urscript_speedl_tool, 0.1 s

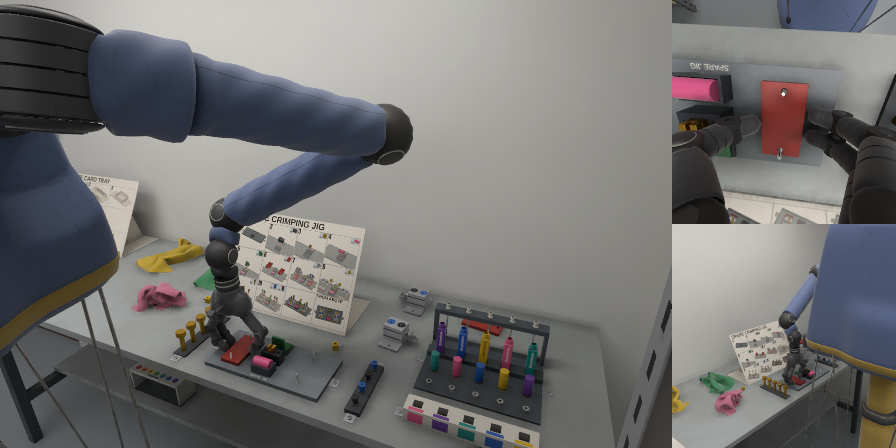R -266 717 923, 7 100 -3, -90 8 42, 57, tips 0 -41 165, 15 39 167, -15 39 167. Base. Camera 1543, -1 38 92, 100 3 0

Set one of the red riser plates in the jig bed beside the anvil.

speedl(in_tool([0.001, -0.013, -0.062, 0.00, 0.00, 0.00]), a=5)
rq_move(160)
set_thumb([0.000, 0.000, 0.000])
set_index([0.000, 0.000, 0.000])
set_middle([0.000, 0.000, 0.000])
set_base([0.000, 0.000, 0.00])
